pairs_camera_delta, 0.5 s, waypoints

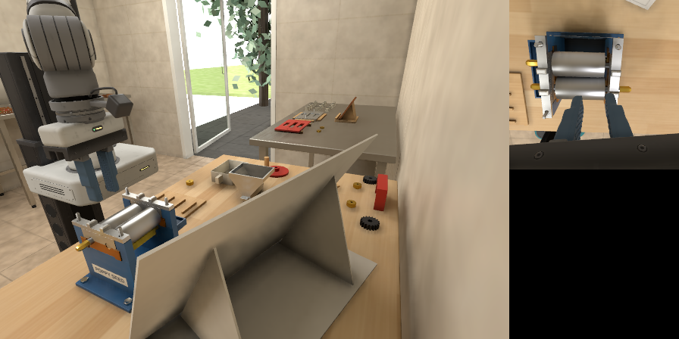R -258 33 456, 4 92 39, -32 38 -87, 26. Base. Camera 1245, -2 -92 -39

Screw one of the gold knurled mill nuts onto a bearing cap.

position x=+14 y=-43 z=+125 rotation rx=-0.9 ry=-32.2 rz=-13.4 grip=+22 | base forward=+0 left=+0 turn_left=+0.0
